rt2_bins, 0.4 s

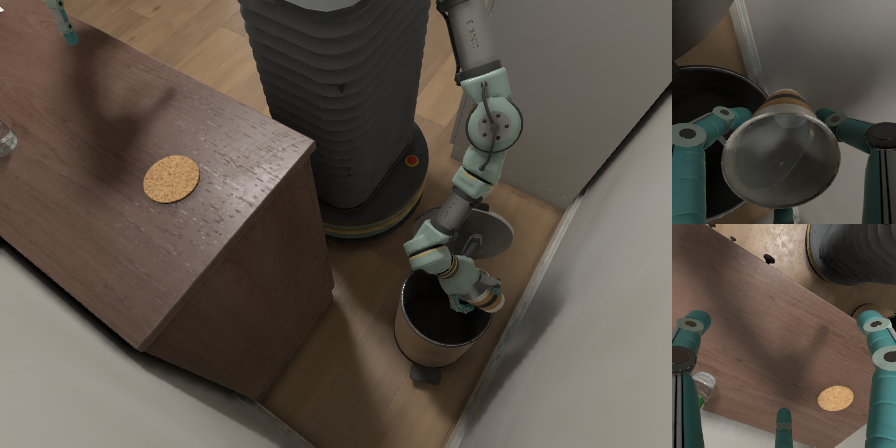R 449 -217 1029, 0 0 -100, 0 100 0, 142, tips 0 -82 147, 71 41 147, -71 41 147. L 317 587 475, -25 57 -78, -27 73 62, 67, tips 0 41 146, 36 -22 146, -35 -21 147. Camera 750 545 1480, -35 -31 -88, -56 82 -6

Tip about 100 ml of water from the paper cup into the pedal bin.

0 128 128 128 128 128 128 0 128 128 128 128 128 128 128 128 128 128 127 133 150 136 129 161 128 128 128 128 128 128 128 128 128
